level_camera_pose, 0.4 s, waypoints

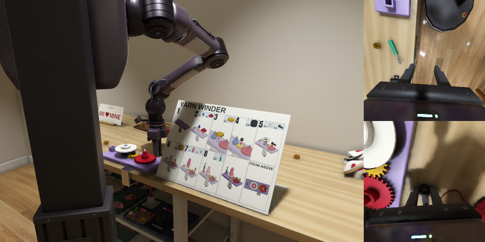R -115 468 1105, 0 100 0, 24 0 97, 29. L -511 351 1102, 0 100 0, -54 0 -84, 52. Base. Camera 482, 0 28 96, 100 2 0
R471617526500600500524500597029 L372588525500600500446500416052 B500500500

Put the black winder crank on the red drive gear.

R471610526500600500526500596021 L372588526
